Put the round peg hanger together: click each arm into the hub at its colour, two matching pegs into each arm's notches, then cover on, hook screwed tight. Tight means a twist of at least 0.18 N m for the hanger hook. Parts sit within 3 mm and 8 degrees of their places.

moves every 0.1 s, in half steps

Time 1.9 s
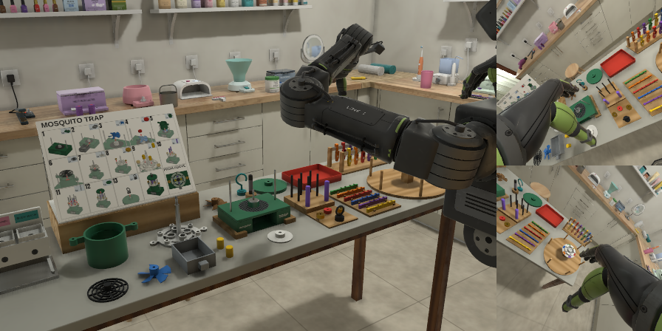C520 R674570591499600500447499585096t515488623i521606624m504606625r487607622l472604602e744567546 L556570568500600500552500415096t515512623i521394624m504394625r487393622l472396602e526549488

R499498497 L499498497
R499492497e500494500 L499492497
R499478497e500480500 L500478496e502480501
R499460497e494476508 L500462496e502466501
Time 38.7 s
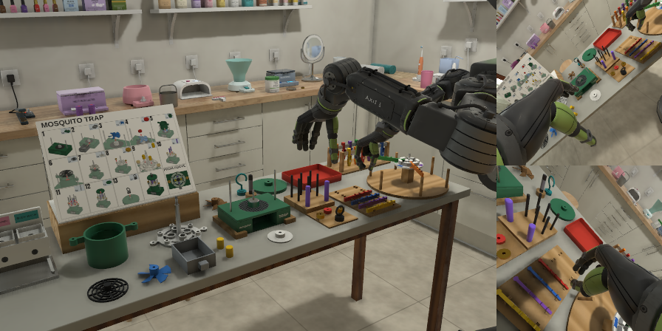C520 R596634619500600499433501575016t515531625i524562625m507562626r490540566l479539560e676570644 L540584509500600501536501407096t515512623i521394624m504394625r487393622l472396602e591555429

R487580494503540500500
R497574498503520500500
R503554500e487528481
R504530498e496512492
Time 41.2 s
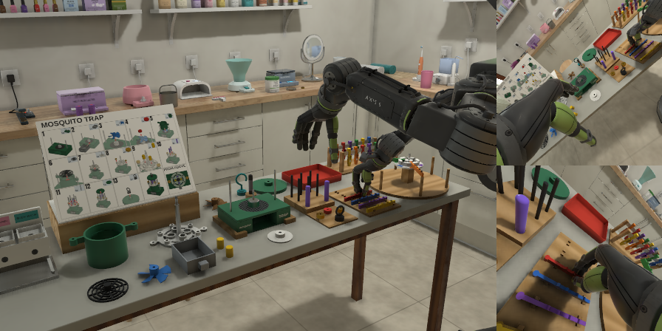C520 R594657618499600499449500586002t515538625i524555626m506555626r490540564l478539558e670584636 L540584509500600501536501407096t515512623i521394624m504394625r487393622l472396602e591555429

Rr500500497
Rt501512496r500500497l501501498
Rl501500498
Rr500500497l500500498
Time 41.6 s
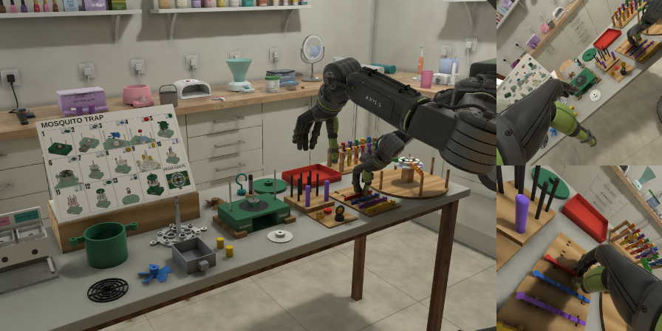C520 R594657618499600499449500586002t515539624i523555625m506555626r490540561l479540555e670584636 L540584509500600501536501407096t515512623i521394624m504394625r487393622l472396602e591555429

R503496500r500500497l500500498
R503482500
R502464501r500501497l500501498
R503434502
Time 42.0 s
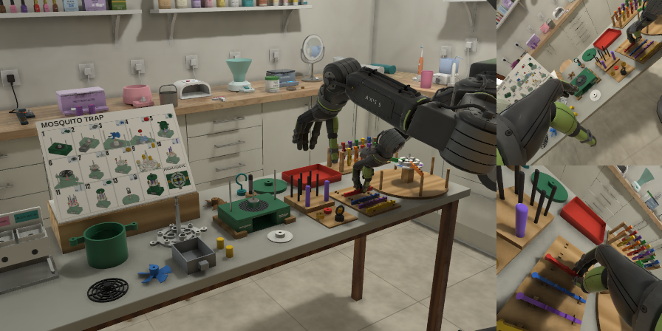C520 R594652618499600499449500586002t515539624i523556625m506555626r491541558l479540553e670583637 L540584509500600501536501407096t515512623i521394624m504394625r487393622l472396602e591555429

R509408504e504450522
R527394517m500494497r499501499l500501498e521440532
R550396530e549440542
R577422547e577450544
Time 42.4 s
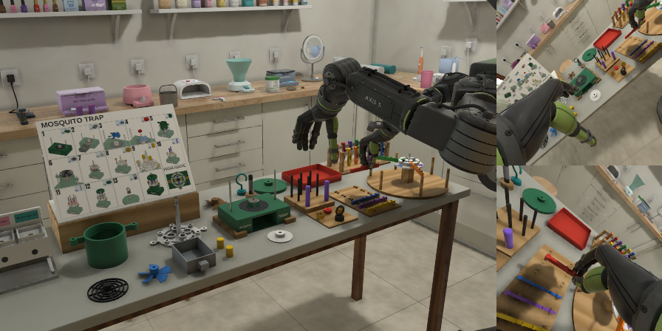C520 R602630622499600499449500586002t515539624i523556625m507555626r490542556l478542551e676572644 L540584509500600501536501407096t515512623i521394624m504394625r487393622l472396602e591555429

R598450559r500502499e600464541
R606476565e615472535
R610492566
R610498566500500497500
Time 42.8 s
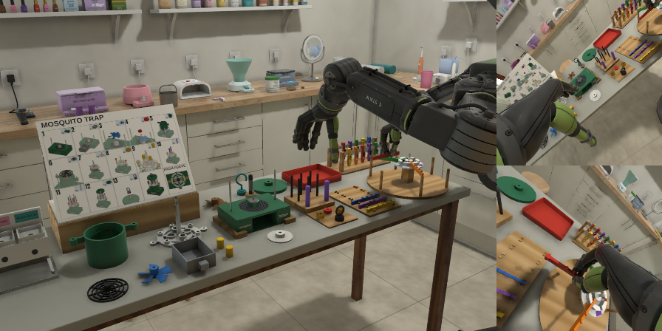C520 R624626636499600499449500586002t515539624i523556625m507555626r490543556l478542551e701565651 L540584509500600501536501407096t515512623i521394624m504394625r487393622l472396602e592555429

R610500566
R609500564e636480488
R610498566e633478474
R608500566e629476463
